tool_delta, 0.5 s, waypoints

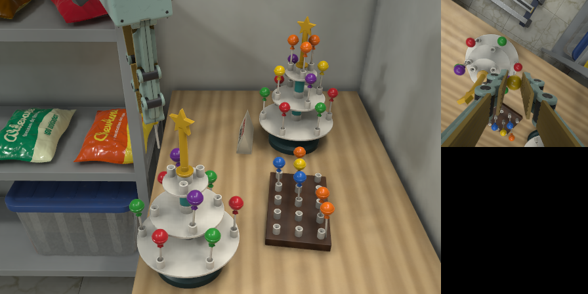R -118 378 657, 4 100 5, -40 -4 91, 25. Base. Camera 704, 0 58 82, 100 0 0

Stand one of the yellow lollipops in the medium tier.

R538436539499502517499 B500500500
